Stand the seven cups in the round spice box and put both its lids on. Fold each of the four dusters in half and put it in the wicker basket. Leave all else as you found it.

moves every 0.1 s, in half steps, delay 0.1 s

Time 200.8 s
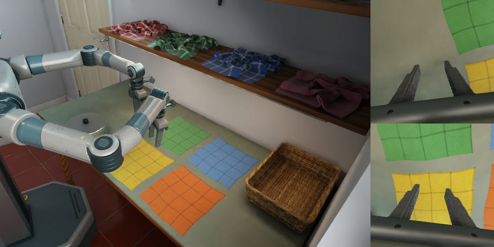C535 R470698489489599511553515416059e438641404 L445699546499600499555500416056e373631593

R552506538484494482500 L572502522501492499500
R540506531488496486500 L558500517500494497500
R527502524490496491497 L540498512500496497500
R515500513 L523496507
hold
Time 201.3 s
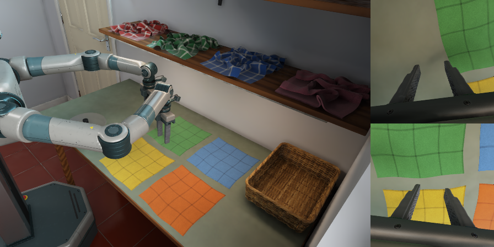C535 R480700495499600501557501418056e442640418 L459700550499600499559500419056e378633580

R500498503500500497500
L497498500
hold
hold
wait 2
R497496500
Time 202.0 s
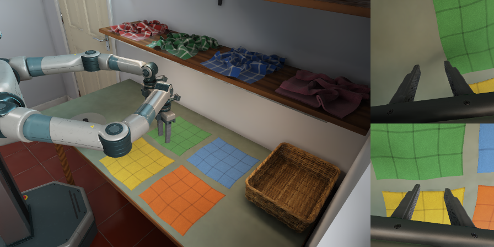C535 R481700496500600500557500418056e442639420 L460700550499600500559500419056e379633578

Re502504507 L496496502e502502491
Re502510507 Le504508490
R497496500e502518507 Le502512489
Re502522510 Le502520489
Re502524510 Le502520486
Re502524510 L496496499e504522487
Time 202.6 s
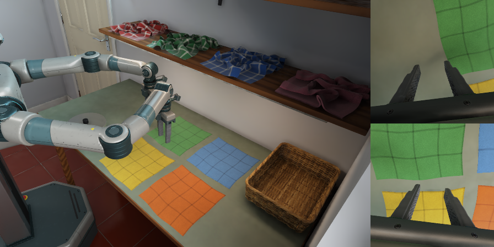C535 R481700496500600500557500418056e443641420 L460700550499600500559500419056e379634578

R497498500e502522510 Le501518487
Re502516510 L497498500
Re502510507 Le502510489
hold
hold
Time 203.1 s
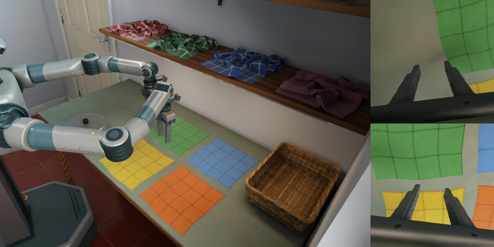C535 R481699496500600500557500418056e443645421 L460700550500600499559500419056e379637577

hold
hold
hold
R496498502 L494498500
R493498505 L492498503 B501499499
R489498509 L486498509500498500500 B502497498
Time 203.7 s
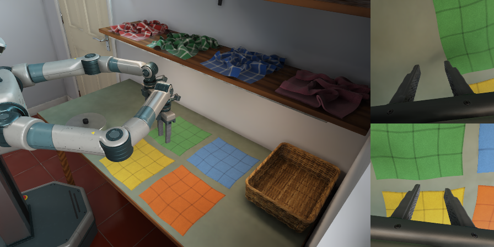C535 R481700496500600500557500418056e443645421 L460700550500600500559500419056e379637577

R485498516500498500500 L481498515 B504495497
R480498522 L476498521500496500500 B505493495
R475498528500496500500 L469498526 B506491494
R469498534 L463498532500496500500 B507490493
R465498539500496500500 L458498535 B508489492
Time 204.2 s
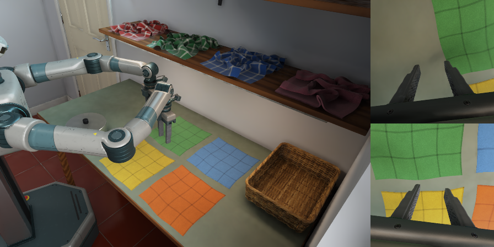C535 R481700495500600500556500417056e445645419 L460700550500600500559500420056e381637581

R462498542500496500500 L454498539500496500500 B509488491
R461498543500496500500 L453498541500496500500 B509488491
R460498545500496500500 L450498541500496500500e469498561 B509487491
R458496546500496500500 L450498541499496501500 B509487491
R461496543500496500500 L451498542499494501500 B509488492
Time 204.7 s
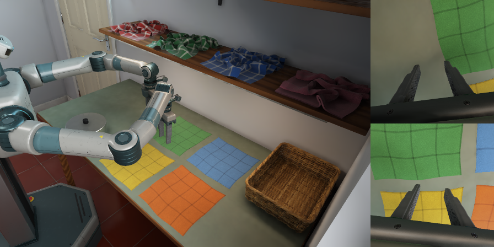C535 R482700495500600500556500417056e451646416 L461700549500600500559500419056e385637589

R462496542500496500500 L454498539 B508489492
R464498540500496500500 L458498538500496500500 B508489492
R468498536500496500500 L461498532 B507490493
R473498530 L467498524500498500500 B506492495
R479498524500498500500 L473498521 B504494496
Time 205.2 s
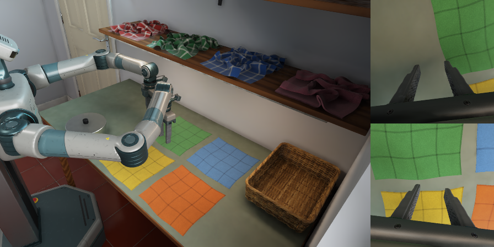C535 R481700495500600500556500417056e457646415 L461700549500600500559500419056e388637595

R481496518500498500500 L478498518500498500500 B503496497
L486498512 B502498498
R492498506 L492498506
R496498504 L493498505 B500499499
R493498507 L492498506499498501500 B501498499
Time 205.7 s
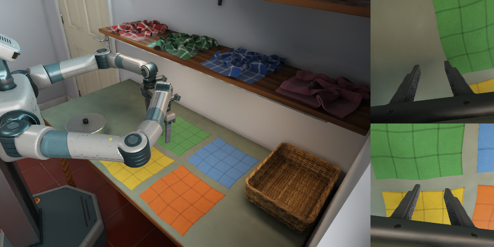C535 R481699496500600500557500418056e459646415 L460700550500600500559500419056e389637598

R492498506 L489498506 B502497498
R491498510500498500500 L488498511 B503497498
R488500513 L484500512 B503496497
R484498518 L481498515500498500500 B503495497
R481498518500498500500 L478498515 B504494496
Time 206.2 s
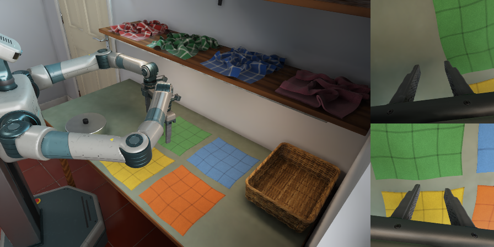C535 R481700496500600500557500418056e460646414 L460700550499600499559500419056e390638598

R480498519 L477498520e484496521 B505494496
R479498524500498500500 L474498523500498500500 B505493495
R476498527500498500500 L473498524 B505493495
R473498527500496500500 L467498524500496500500 B505492495
R473498527 L467498524 B506492494
